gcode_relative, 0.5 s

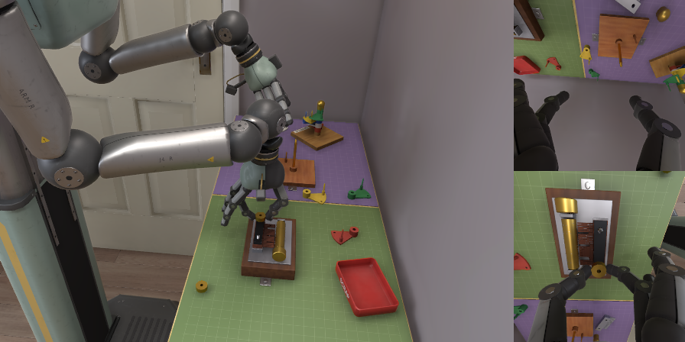R 421 -12 82, -1 0 -100, -99 -12 1, 19, tips 0 -20 145, 23 77 145, 0 17 146, -23 78 145. L 456 225 223, 57 -1 -82, 0 100 -1, 92, tips 0 56 145, 23 -102 129, 0 -54 147, -23 -102 129. Base. Camera 465 -706 666, -7 83 -56, 99 10 3

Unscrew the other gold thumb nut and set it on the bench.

T1 G91 G1 X-0.1 Y0.2 Z0.0 A-0.2 B-0.4 C12.8 S4.3
T1 M100 (thumb) 0.0 -4.0 1.1
T1 M100 (middle) 0.0 4.3 2.0
T1 M100 (ring) 0.0 1.1 -1.1
T2 G91 G1 X0.0 Y0.0 Z0.0 A0.0 B0.0 C0.0 S92.8
